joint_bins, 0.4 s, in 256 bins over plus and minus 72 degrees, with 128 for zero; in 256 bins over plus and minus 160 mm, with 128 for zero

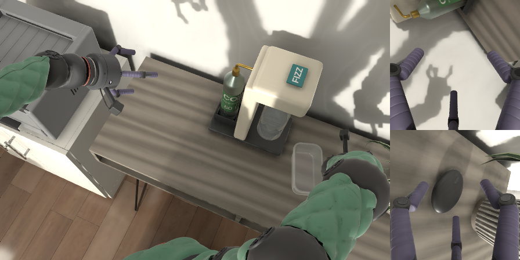R joints 71 -6 85 60 29 -22 66, 200 -704 44, 11 -65 -75, 11 -74 66, 87. L joints -19 29 25 83 49 33 -2, 567 -163 327, 15 -76 -64, -29 58 -76, 101. Torso joints 264. Camera 45 -112 1069, 39 -15 -91, -36 -93 0

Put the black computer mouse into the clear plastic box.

129 140 120 125 120 128 133 217 128 128 128 128 128 128 128 254 129
